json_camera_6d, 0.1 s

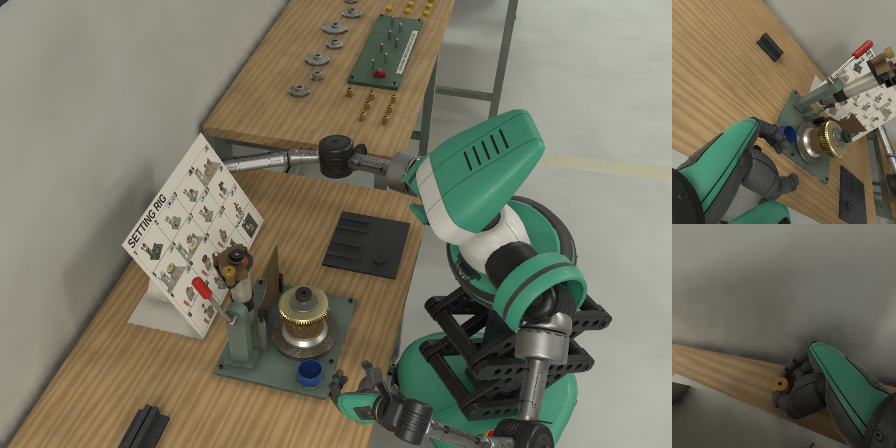R -455 33 1901, -13 98 -11, -98 -12 14, 9, tips 15 30 124, 15 65 125, 7 44 66, -10 41 58, -21 40 52. L 35 292 1431, -1 -42 91, 86 -47 -21, 38, tips 15 -20 124, 23 -73 125, 6 -73 125, -10 -40 66, -21 -39 59. Base. Camera 1321, 1 -74 -67
{"right": {"position": [-0.455, 0.033, 1.901], "rotation": [-0.122, -0.128, -0.984, -0.983, -0.118, 0.137], "gripper": 0.009, "thumb": [0.015, 0.030, 0.124], "index": [0.015, 0.065, 0.125], "middle": [0.007, 0.044, 0.066], "ring": [-0.010, 0.041, 0.058], "little": [-0.021, 0.040, 0.052]}, "left": {"position": [0.035, 0.292, 1.431], "rotation": [-0.516, -0.777, -0.362, 0.857, -0.470, -0.213], "gripper": 0.038, "thumb": [0.015, -0.020, 0.124], "index": [0.023, -0.073, 0.125], "middle": [0.006, -0.073, 0.125], "ring": [-0.010, -0.040, 0.066], "little": [-0.021, -0.039, 0.059]}, "base": [0.000, 0.000, 0.000]}

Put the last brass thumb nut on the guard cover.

{"right": {"position": [-0.452, 0.022, 1.904], "rotation": [-0.132, -0.140, -0.981, -0.984, -0.100, 0.147], "gripper": 0.000, "thumb": [0.016, 0.043, 0.120], "index": [0.017, 0.052, 0.121], "middle": [0.007, 0.044, 0.063], "ring": [-0.010, 0.041, 0.057], "little": [-0.021, 0.041, 0.052]}, "left": {"position": [0.035, 0.292, 1.431], "rotation": [-0.516, -0.777, -0.362, 0.857, -0.470, -0.213], "gripper": 0.038, "thumb": [0.015, -0.020, 0.124], "index": [0.023, -0.072, 0.125], "middle": [0.006, -0.073, 0.125], "ring": [-0.010, -0.040, 0.065], "little": [-0.021, -0.039, 0.059]}, "base": [0.000, 0.000, 0.000]}
